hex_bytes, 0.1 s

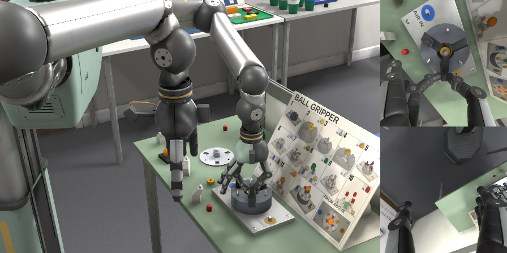R -41 502 792, 0 100 0, 5 0 100, 126, tips 0 -75 145, 23 74 147, 0 74 147, -23 74 147. L 135 790 1149, 2 100 -1, 100 -2 -7, 6, tips 0 14 144, 23 -87 141, 0 -10 146, -23 -78 145. Base. Camera 897, -2 46 89, 100 4 0

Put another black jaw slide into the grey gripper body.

8008008008008008000008008008008008008008008008008008008008007FA8147F7801800FFF800800800800800800800800800800800800800800800
